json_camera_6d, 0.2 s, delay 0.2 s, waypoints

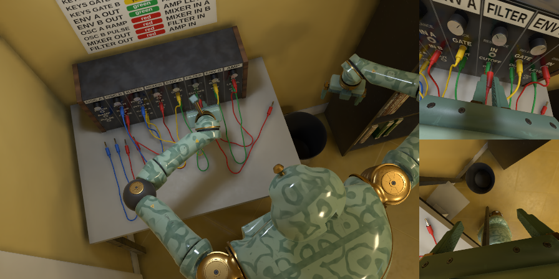R 476 -150 1427, 6 36 93, 97 20 -14, 110. L -31 -121 1392, -13 -45 88, 97 -24 1, 12. Base. Camera 2227, -6 -36 -93
{"right": {"position": [0.476, -0.150, 1.427], "rotation": [0.241, -0.911, 0.335, 0.968, 0.203, -0.144], "gripper": 0.110}, "left": {"position": [-0.031, -0.121, 1.392], "rotation": [-0.207, -0.859, -0.468, 0.970, -0.241, 0.015], "gripper": 0.012}, "base": [0.000, 0.000, 0.000]}

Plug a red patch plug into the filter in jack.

{"right": {"position": [0.475, -0.149, 1.428], "rotation": [0.240, -0.912, 0.332, 0.969, 0.202, -0.144], "gripper": 0.110}, "left": {"position": [-0.033, -0.125, 1.394], "rotation": [-0.206, -0.859, -0.469, 0.970, -0.241, 0.015], "gripper": 0.000}, "base": [0.000, 0.000, 0.000]}
